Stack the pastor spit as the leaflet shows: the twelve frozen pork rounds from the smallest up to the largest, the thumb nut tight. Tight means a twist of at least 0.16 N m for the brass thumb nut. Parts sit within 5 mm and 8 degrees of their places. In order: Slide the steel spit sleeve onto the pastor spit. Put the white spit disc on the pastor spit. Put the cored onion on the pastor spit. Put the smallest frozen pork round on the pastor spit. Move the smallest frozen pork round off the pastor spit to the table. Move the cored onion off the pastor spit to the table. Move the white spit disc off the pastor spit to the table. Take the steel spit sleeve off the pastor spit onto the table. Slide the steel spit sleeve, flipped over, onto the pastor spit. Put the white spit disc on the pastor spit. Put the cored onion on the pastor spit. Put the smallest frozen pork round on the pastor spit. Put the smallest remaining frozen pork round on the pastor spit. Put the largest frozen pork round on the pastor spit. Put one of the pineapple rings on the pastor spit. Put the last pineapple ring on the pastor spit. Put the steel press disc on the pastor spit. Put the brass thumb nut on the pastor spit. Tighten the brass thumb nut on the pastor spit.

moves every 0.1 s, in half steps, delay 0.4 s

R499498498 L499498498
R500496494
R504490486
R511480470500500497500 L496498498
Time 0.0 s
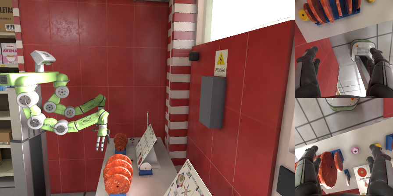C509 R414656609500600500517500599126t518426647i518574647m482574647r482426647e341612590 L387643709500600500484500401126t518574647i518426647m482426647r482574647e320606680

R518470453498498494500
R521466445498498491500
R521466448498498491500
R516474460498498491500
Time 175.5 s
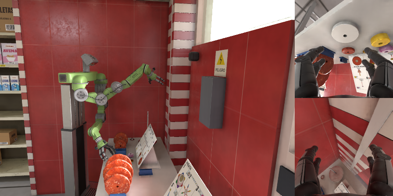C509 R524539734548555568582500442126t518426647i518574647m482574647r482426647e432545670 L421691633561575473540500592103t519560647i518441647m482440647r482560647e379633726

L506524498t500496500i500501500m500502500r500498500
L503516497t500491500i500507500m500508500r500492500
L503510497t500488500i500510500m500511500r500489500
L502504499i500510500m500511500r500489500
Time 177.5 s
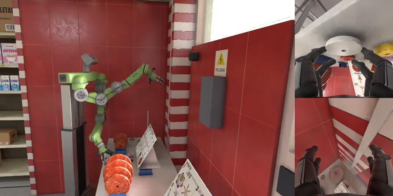C509 R524539733548555568582500442126t518426647i518574647m482574647r482426647e432545670 L425701633562574474539499592085t519550646i518449646m482470646r482531646e380634723

L500490503500496500500t500480498i500530496m500514497r500486497
L504476507500492500500t500483499i500527498m500506499r500494499
L514458525500486500500t500486500i500522499m500496501r500504501
L526442543500480500500t500489500i500518499m500491502r500509502
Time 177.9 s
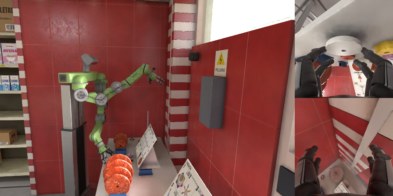C509 R524539733548555568582500442126t518426647i518574647m482574647r482426647e432545670 L425700633562574474539500592085t519550646i518449647m482465646r482535646e380634723

L535434559500476500500t500491500i500516500m500490502r500510502
L542430567502476499500t500492500i500514500m500491501r500508501
L544430570502476499500i500512500m500493501r500507501
L544430570502478499500t500491500i500515500m500498500r500502500
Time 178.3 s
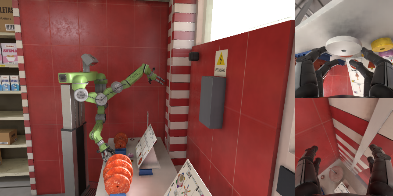C509 R524539733548555568582500442126t518426647i518574647m482574647r482426647e432545670 L426695635563574477534500594084t519550646i518449647m482476644r482524644e380634725

L543432571502478499500t500487500i500520499m500505499r500495499
L544432573502478499500t500482499i500526498m500512498r500488498
L547434573502478499500t500480499i500529497m500513497r500487497
L546434572502480499500t500483499i500526498m500507499r500493499
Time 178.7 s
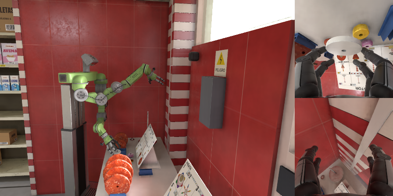C509 R524539734548555568582500442126t518426647i518574647m482574647r482426647e432545670 L434683647566574486521500598085t519550646i518449647m482466646r482534646e380632732

L544434573502480496500t500486500i500522499m500497501r500503501
L545434574502480496500t500489500i500518499m500492502r500508502
L545434574502480499500t500491500i500516500m500490502r500510502
L547434573502480499500t500492500i500514500m500492501r500508501
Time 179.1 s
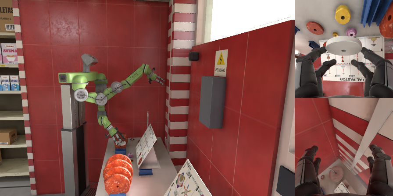C509 R524539734548555568582500442126t518426647i518574647m482574647r482426647e432545670 L443668663567574496506500600084t519550646i518450647m482472645r482528645e380630739

L547436573502480499500t500493500i500512500m500493500r500506500
L547438576502478499500t500491500i500515500m500498500r500502500
L545438574502480499500t500487500i500520499m500505499r500495499
L545438574502480499500t500482499i500526498m500512498r500488498
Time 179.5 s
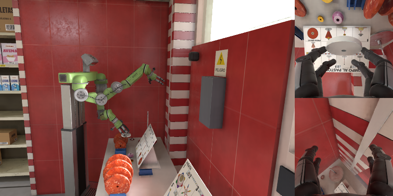C509 R524539734548555568582500442126t518426647i518574647m482574647r482426647e432545670 L453655679567574506492500600085t519550646i518449647m482471646r482529646e379627743

L547438576502480499500t500480499i500529497m500514497r500486497
L548438577502480499500t500482499i500527498m500507499r500493499
L547438576502480499500t499486500i500522499m500498501r500503501
L548440577502478499500t499489500i500518499m500492502r500509502
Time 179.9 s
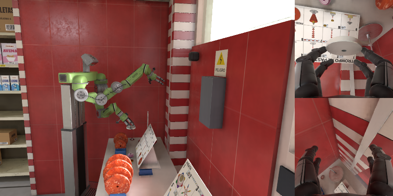C509 R524539734548555568582500442126t518426647i518574647m482574647r482426647e432545670 L465640697565574516476500597085t519550646i518449647m482466646r482534646e379624742

L548442577502478499500t500491500i500516500m500490502r500510502
L549442576502478499500t500492500i500514500m500491501r500508501
L548444577502478499500i500512500m500493501r500506501
L549446579502478499500t500491500i500514500m500498500r500502500
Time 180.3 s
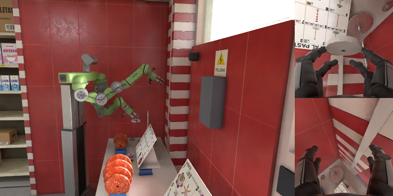C509 R524539734548555568582500442126t518426647i518574647m482574647r482426647e432545670 L475627714562574525463500593084t519550646i518449647m482476644r482524644e384621738

L551450580502478499500t500487500i500519499m500505499r500496499
L552452582502476499500t500483499i500526498m500511498r500489498
L552460582502474499500t500481499i500527498m500512498r500488498
L549470579503474497500t500484499i500525498m500506499r500494499
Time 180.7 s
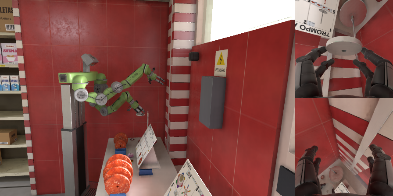C509 R524539734548555568582500442126t518426647i518574647m482574647r482426647e432545670 L486616731557574535448499586085t518550646i518449647m482465646r482534646e394616735

L540492566503474497500t500487500i500521499m500497501r500503501
L530512551500476497500t500489500i500518499m500492501r500508501
L516520528500484497500t500491500i500515499m500491501r500509501
L505518509502492499500t500492500i500513500m500492501r500508501
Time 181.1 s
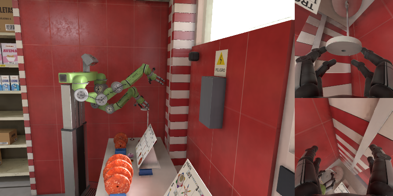C509 R524539734548555568582500442126t518426647i518574647m482574647r482426647e431545670 L497606749550574545434499575084t518550646i518450647m482474645r482526645e408609735

L499510498502496499500m500494501r500506501
Lt500490500i500516500m500500501r500501500
Lt500486500i500522499m500507499r500493499
Lt500481499i500528497m500514497r500486497
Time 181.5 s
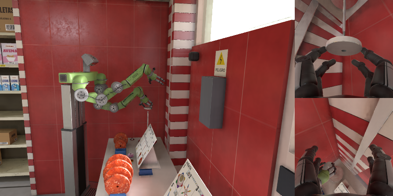C509 R524539734548555568582500442126t518426647i518574647m482574647r482426647e431545670 L504608761543573553423499564085t518550646i518449646m482469645r482531646e415607737

Lt500482499r500489498
Lt500485500i500524499m500502500r500497500
Lt500488500i500519500m500494502r500506502
L495498497t500490500i500516500m500491502r500509502
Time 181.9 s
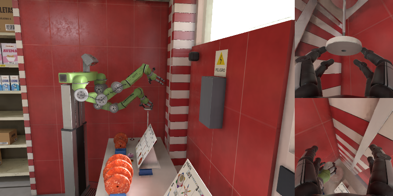C509 R524539734548555568582500442126t518426647i518574647m482574647r482426647e431545670 L504609761542573554422499562085t518550646i518449646m482467646r482534646e415607736

Lt500491500i500514500m500491501r500509501
Lt500492500i500513500m500493500r500507500
Lt500493500m500495500r500505500
Lt500489500i500517500m500501500r500498500
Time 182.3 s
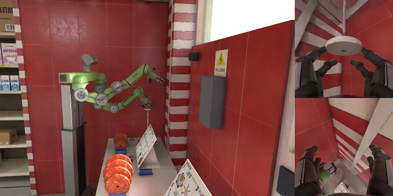C509 R524539734548555568582500442126t518426647i518574647m482574647r482426647e431545670 L504609761542573554422499562084t518550646i518450646m482474645r482526645e415607736

L497500497t500484500i500523499m500509499r500491499
L496504495t500480499i500530497m500515497r500485497
L495510494t500481499i500529497m500512498r500489498
L495514494t500485499i500524498m500502500r500498500
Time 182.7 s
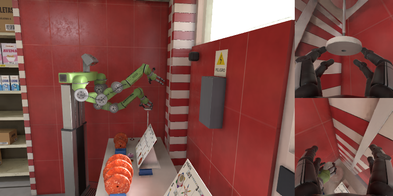C509 R524539734548555568582500442126t518426647i518574647m482574647r482426647e431545670 L504609761542573554422499562085t518550646i518449647m482465646r482535646e415608736

L496516495t500488500i500520499m500493502r500507502
L496516498t500490500i500517500m500490502r500510502
L496514498t500491500i500515499m500490501r500510501
L496514498t500492500i500513500m500492501r500508501
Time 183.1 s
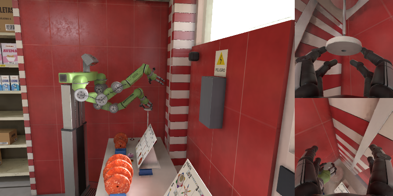C509 R524539734548555568582500442126t518426647i518574647m482574647r482426647e431545670 L504610761542573554422499562084t518550646i518450647m482475644r482525644e414608736

L497514497t500493500
L497512497t500489500i500517500m500501500r500498500
Lt500485499i500523498m500509498r500491498
L497500500t500480499i500529497m500515497r500485497
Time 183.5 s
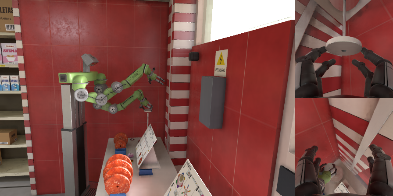C509 R524539734548555568582500442126t518426647i518574647m482574647r482426647e431545670 L504615760542573554422499562085t518550646i518449647m482469646r482531646e413610737

Lt500482499i500528497m500510498r500490498
Lt500485499i500523498m500501500r500499500
Lt500488500i500519500m500493502r500507502
L497500497t500491500i500515500m500489502r500511502
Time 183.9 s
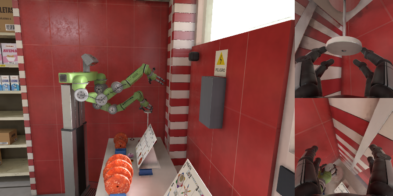C509 R524539734548555568582500442126t518426647i518574647m482574647r482426647e431545670 L504617760542573554422499562084t518550646i518449647m482468646r482532646e412611737

L497504497t500492500i500513500m500490501r500510501
L496510498t500493501i500513500m500493501r500508501
L496514498t500492500i500514500m500497500r500503500
L496520498t500488500i500519499m500504499r500496499
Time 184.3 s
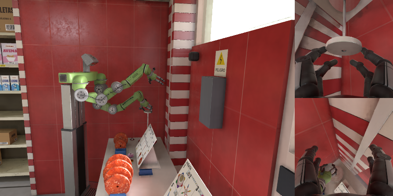C509 R524539734548555568582500442126t518426647i518574647m482574647r482426647e431545670 L504617760542573554422499562084t519550646i518450646m482474645r482526645e412611737

L497524497t500483499i500525498m500511498r500488498
L497536497t500480499i500530497m500515497r500485497
L496550498t500481499i500528497m500510498r500490498
L497568500t500485499i500523498m500500501r500501500
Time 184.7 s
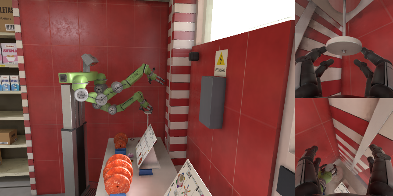C509 R524539734548555568582500442126t518426647i518574647m482574647r482426647e431545670 L504620760542573554422499562085t519550647i518449647m482464646r482536647e411612737

L499582498t500488500i500519499m500492502r500508502
L497590497t500490500i500516500m500489502r500511502
L496592498t500491500i500514500m500491501r500509502
L497592500t500492500i500512500m500493501r500507501
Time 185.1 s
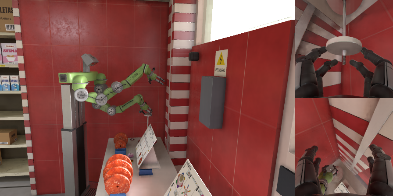C509 R524539734548555568582500442126t518426647i518574647m482574647r482426647e431545670 L504628760542573554422499562084t519550646i518450646m482478644r482522644e408615737

L497592500i500513500
L497590497t500488500i500518499m500503500r500497499
L497592497t500483499i500523498m500510498r500490498
L499592498t500481499i500527498m500512498r500488498
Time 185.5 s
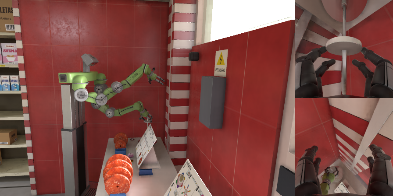C509 R524539734548555568582500442126t518426647i518574647m482574647r482426647e431545670 L504647760542573554422499562085t519550646i518450647m482468646r482532646e404621738

L496590498t500483499i500525498m500507498r500493499
L496582498t500486500i500520499m500498501r500501501
L499570498t500489500i500517499m500493501r500507501
L499554498t500490500i500515499m500491501r500509501
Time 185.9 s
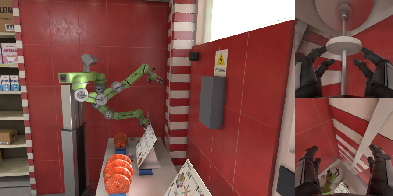C509 R524539734548555568582500442126t518426647i518574647m482574647r482426647e431545670 L504667760542573554422499562084t519550646i518450646m482469646r482531646e401626738

L497536497t499492500i500513500m500492501r500508501
L496524498t500496500i500507500m500499500r500501500
L497514500t501500500i500501500m500505500r500495500
Lt500501500i500499500m500505499r500495499
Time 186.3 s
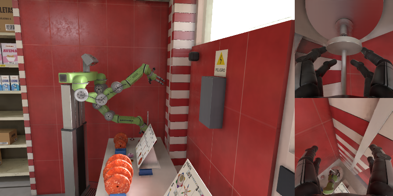C509 R524539734548555568582500442126t518426647i518574647m482574647r482426647e431545670 L504686760542573554422499562084t519550646i518450646m482472645r482528645e402629738

Lt500501500i500499500m500502499r500498499
L497498497t500502500i500498500m500498500r500501500
Lt500503500i500498500m500497500r500503500
Lt500507500i500492500m500487501r500514501
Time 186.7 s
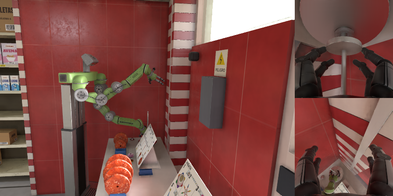C509 R524539734548555568582500442126t518426647i518574647m482574647r482426647e431545670 L504692760542573554422499562086t519551646i518449646m482468646r482532646e402630738

Lt500511500i500488500m500476501r500525501
Lt499507500i500491500m500476501r500524501
Lt499501500i500497500
Lt500495500i500503500m500496499r500504499
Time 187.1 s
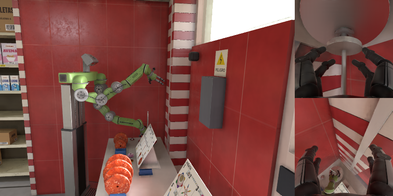C509 R524539734548555568582500442126t518426647i518574647m482574647r482426647e431545670 L504692760542573554422499562091t519554646i518447646m482469645r482530645e402631738

Lt500499500i500501500m500496500r500504500
Lt500499500i500501500
Li500501500r500503500
Li500502500
